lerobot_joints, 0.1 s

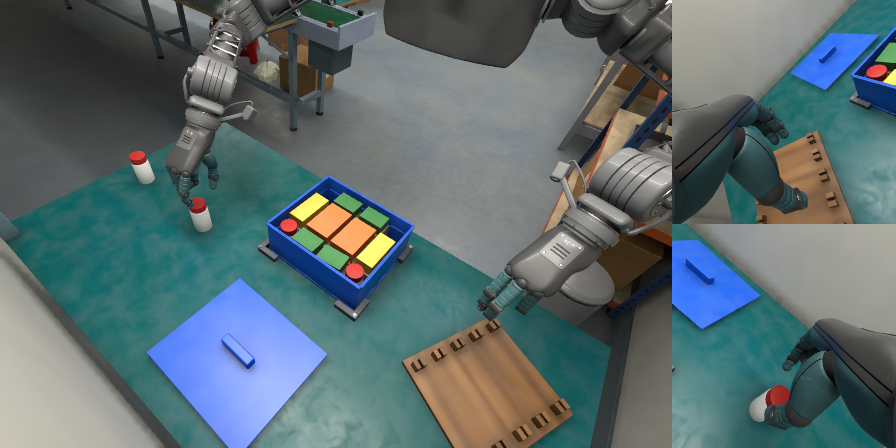R joints 31 53 -41 104 36 -64 40, 576 -300 113, 0 0 -100, 100 0 0, 32, tips 15 14 124, 15 79 125, 6 44 74, -10 40 66. L joints 44 69 -52 111 65 -53 14, 535 296 178, 0 0 -100, -90 44 0, 70, tips 15 -4 124, 24 -89 126, 7 -89 126, -10 -40 66. Torso joints 398. Base. Camera 922 167 630, -61 -27 -74, -48 87 8
{"right_j1.pos": 30.5, "right_j2.pos": 53.0, "right_j3.pos": -40.5, "right_j4.pos": 103.9, "right_j5.pos": 36.1, "right_j6.pos": -63.8, "right_j7.pos": 39.8, "right_grip.pos": 33, "right_thumb_x.pos": 14.8, "right_thumb_y.pos": 14.3, "right_thumb_z.pos": 124.2, "right_index_x.pos": 14.9, "right_index_y.pos": 79.1, "right_index_z.pos": 125.2, "right_middle_x.pos": 5.8, "right_middle_y.pos": 43.5, "right_middle_z.pos": 73.8, "right_ring_x.pos": -10.1, "right_ring_y.pos": 40.4, "right_ring_z.pos": 65.6, "left_j1.pos": 43.5, "left_j2.pos": 69.1, "left_j3.pos": -51.9, "left_j4.pos": 111.4, "left_j5.pos": 65.3, "left_j6.pos": -53.4, "left_j7.pos": 13.6, "left_grip.pos": 72, "left_thumb_x.pos": 15.1, "left_thumb_y.pos": -4.3, "left_thumb_z.pos": 124.4, "left_index_x.pos": 23.7, "left_index_y.pos": -88.7, "left_index_z.pos": 125.6, "left_middle_x.pos": 6.8, "left_middle_y.pos": -88.9, "left_middle_z.pos": 125.9, "left_ring_x.pos": -9.8, "left_ring_y.pos": -40.4, "left_ring_z.pos": 66.1, "t1.pos": 397.7, "forward.pos": 0.0, "left.pos": 0.0, "turn_left.pos": 0.0}

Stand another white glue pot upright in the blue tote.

{"right_j1.pos": 30.2, "right_j2.pos": 53.4, "right_j3.pos": -39.7, "right_j4.pos": 102.8, "right_j5.pos": 34.8, "right_j6.pos": -64.6, "right_j7.pos": 42.1, "right_grip.pos": 34, "right_thumb_x.pos": 14.9, "right_thumb_y.pos": 14.4, "right_thumb_z.pos": 124.2, "right_index_x.pos": 15.1, "right_index_y.pos": 79.6, "right_index_z.pos": 125.2, "right_middle_x.pos": 5.8, "right_middle_y.pos": 43.5, "right_middle_z.pos": 74.0, "right_ring_x.pos": -9.9, "right_ring_y.pos": 40.2, "right_ring_z.pos": 65.5, "left_j1.pos": 43.6, "left_j2.pos": 69.1, "left_j3.pos": -51.9, "left_j4.pos": 111.4, "left_j5.pos": 65.3, "left_j6.pos": -53.4, "left_j7.pos": 13.6, "left_grip.pos": 72, "left_thumb_x.pos": 15.2, "left_thumb_y.pos": -4.4, "left_thumb_z.pos": 124.4, "left_index_x.pos": 23.6, "left_index_y.pos": -88.9, "left_index_z.pos": 125.6, "left_middle_x.pos": 6.8, "left_middle_y.pos": -89.1, "left_middle_z.pos": 125.9, "left_ring_x.pos": -9.8, "left_ring_y.pos": -40.4, "left_ring_z.pos": 66.2, "t1.pos": 397.7, "forward.pos": 0.0, "left.pos": 0.0, "turn_left.pos": 0.0}
